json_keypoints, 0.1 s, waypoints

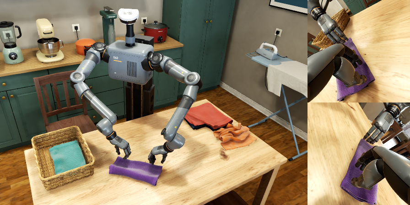R 499 156 818, 1 0 -100, -7 100 0, 32, tips 16 22 124, 26 71 125, 6 72 124, -15 71 121. L 465 376 816, 1 1 -100, -7 100 1, 33, tips 17 -22 124, 26 -71 125, 6 -72 124, -15 -72 121. Base. Camera 1531 722 1915, -80 -29 -53, -36 93 3
{"right": {"points": [497.8, 155.9, 938.3, 500.8, 129.8, 818.3, 497.2, 182.1, 818.3], "thumb": [16.4, 22.3, 123.9], "index": [25.7, 70.9, 124.9], "middle": [5.6, 71.5, 124.3], "ring": [-14.7, 71.0, 121.3]}, "left": {"points": [464.4, 375.3, 936.0, 463.5, 402.4, 816.2, 467.2, 349.8, 815.8], "thumb": [17.1, -22.3, 123.8], "index": [25.7, -71.4, 125.2], "middle": [5.6, -71.5, 124.4], "ring": [-14.8, -71.6, 120.6]}, "base": [0.0, 0.0, 0.000]}

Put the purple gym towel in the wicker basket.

{"right": {"points": [497.6, 155.5, 938.7, 500.8, 129.6, 818.7, 497.5, 181.8, 818.7], "thumb": [16.3, 22.1, 123.9], "index": [25.6, 71.2, 125.2], "middle": [5.6, 71.2, 125.3], "ring": [-15.1, 70.9, 121.3]}, "left": {"points": [463.8, 376.5, 936.9, 462.8, 402.7, 817.0, 467.1, 350.5, 816.9], "thumb": [17.2, -21.9, 123.9], "index": [25.6, -71.4, 125.2], "middle": [5.6, -71.5, 124.5], "ring": [-15.2, -71.5, 120.6]}}
